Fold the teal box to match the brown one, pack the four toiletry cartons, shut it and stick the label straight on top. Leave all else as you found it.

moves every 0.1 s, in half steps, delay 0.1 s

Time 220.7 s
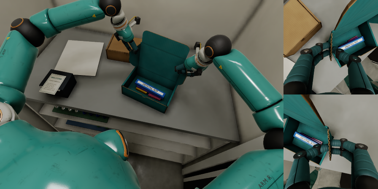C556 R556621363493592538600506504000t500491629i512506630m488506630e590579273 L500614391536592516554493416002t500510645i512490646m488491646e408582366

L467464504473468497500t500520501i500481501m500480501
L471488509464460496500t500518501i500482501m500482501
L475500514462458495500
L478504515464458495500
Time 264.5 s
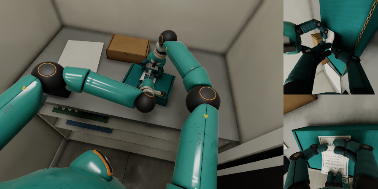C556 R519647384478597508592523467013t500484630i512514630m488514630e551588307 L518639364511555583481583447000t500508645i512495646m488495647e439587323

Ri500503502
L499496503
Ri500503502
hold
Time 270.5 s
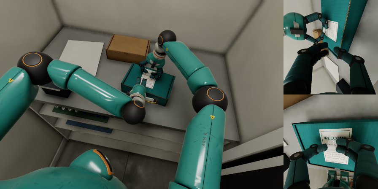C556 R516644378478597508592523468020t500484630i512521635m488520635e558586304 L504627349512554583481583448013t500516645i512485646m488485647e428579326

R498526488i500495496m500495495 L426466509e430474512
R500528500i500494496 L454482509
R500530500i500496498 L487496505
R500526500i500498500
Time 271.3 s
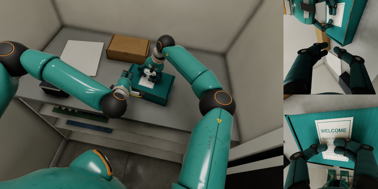C556 R516647375479597507592522467013t500484630i512514630m488515630e560587303 L494622351511555583481583447013t500516645i512485646m488485647e418575327

R485484454i500501501
R490506468i500501500
R496526491
R498534501
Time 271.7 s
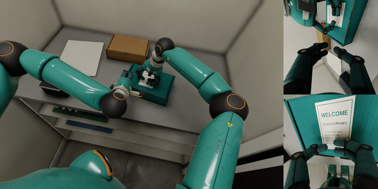C556 R513645368478597508592523467013t500484630i512514631m488515631e565585299 L494622350512555583481583448013t500516645i512485646m488485647e418575327

R500530500
R500524500
hold
Ri500502502
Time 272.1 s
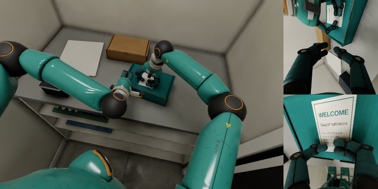C556 R513647368479597508592523467012t500484630i512513629m488514630e565586299 L494622350512555583481583448013t500516645i512485646m488485647e418575327

R500518500
R498502501m500501502
R498484501i500503503
R500482500
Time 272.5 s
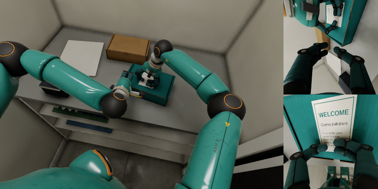C556 R513647368479598507592522467013t500484630i512515630m488515631e565586300 L494622351511555583481583447013t500516645i512485646m488485647e418575328

Ri500501501
Ri500499499m500500499
hold
hold
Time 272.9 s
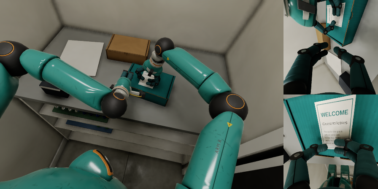C556 R513645368478597507592523467014t500484630i512516631m488515631e565585299 L494622351512555583481583448013t500516645i512485646m488485647e418575327

hold
L499504498
L499506498
L500506500
hold
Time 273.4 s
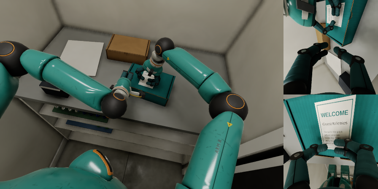C556 R513645368478597507592523467014t500484630i512515631m488515630e565585299 L494622350511555583481583448013t500516645i512485646m488485647e419575327

hold
R508462493t500497500i500502500m500502500 Lt500503501i500497500m500497500
R523428481504500500500t500489501i500511500m500511500 Lt500512501i500489500m500489500
R549434466507500497500t500482502i500519503m500519503 Lt500520500i500480500m500481500
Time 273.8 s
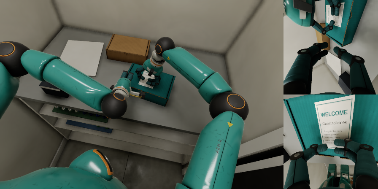C556 R514642368478597507592523467014t500484630i512515631m488515631e566584299 L494623351511555583481583447014t500516645i512485646m488485647e419576328

R573460455507500495500t500483505i500518505m500518505 Lt500518500i500482500m500482500
R582472452507500495500i500512504
R586474450509500495500t500495502
R584472451509500495500
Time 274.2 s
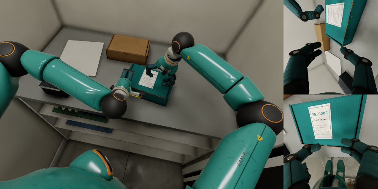C556 R528630359481597514592523469051t500465634i512534635m488534635e580577287 L494623351512555583481583448052t500535646i512466647m488466647e419576327

R584472451509500495500t500499500e552478422
R577476456507500495500e542480426
R570478460507500495500e533484434
R548486473e520490456
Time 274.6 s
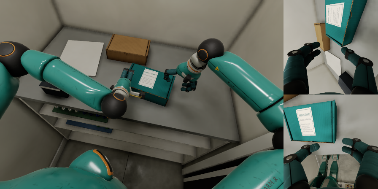C556 R547624349484597521593522470054t500464634i512535635m488535635e591573270 L494623351512555583481583447055t500537646i512465647m488464647e419576328

R523494487501500497500
hold
hold
R500500500
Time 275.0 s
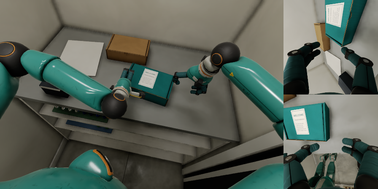C556 R554622345486596523593521471055t500463634i512535635m488535635e594571264 L494623351511555583481583447055t500537646i512465647m488464647e419576327

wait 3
L500500500
L500498500
hold
L500500500
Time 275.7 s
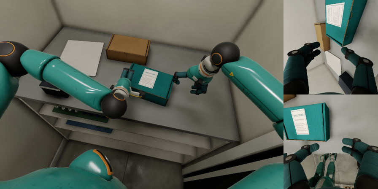C556 R554622345486596523593520471055t500463634i512535635m488535635e594571264 L494622351511555583481583447055t500537646i512465647m488464647e419575327

hold
hold
hold
hold
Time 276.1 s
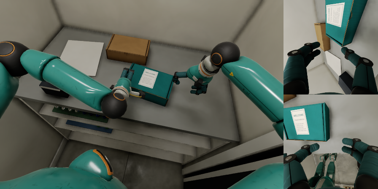C556 R554622345486596523593520471055t500463634i512535635m488535635e594571264 L494622351511555583481583447055t500537646i512465647m488464647e419575327

hold
hold
hold
hold
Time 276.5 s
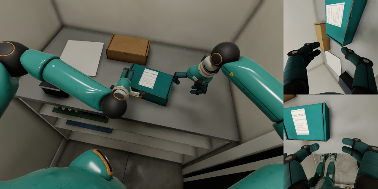C556 R554622345486596523593520471055t500463634i512535635m488535635e594571264 L494622351511555583481583447055t500537646i512465647m488464647e419575327

done
